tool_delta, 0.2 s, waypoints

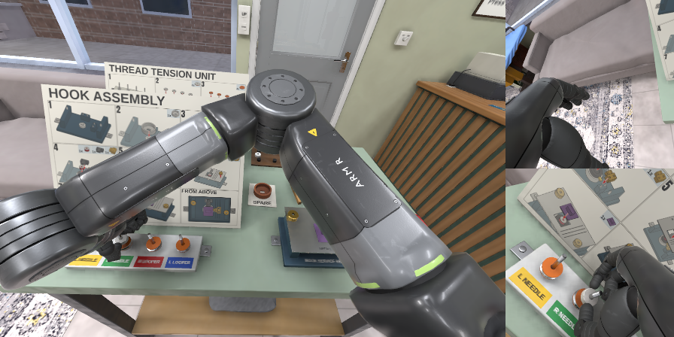R -234 381 199, 0 100 0, -24 0 97, 11, tips 18 28 107, 18 65 108, 6 44 68, -10 41 60, -21 40 55. L -488 104 36, 0 100 0, 48 0 -88, 96, tips 15 12 123, 21 -106 124, 4 -106 125, -13 -107 122, -28 -104 102. Base. Head -29 32. Camera 415, 5 64 76, 100 -8 0

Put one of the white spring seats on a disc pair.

R490499476500500502505t500497500i499504500m500500501r500500501l500500500 L500500500 B500500500 E500500
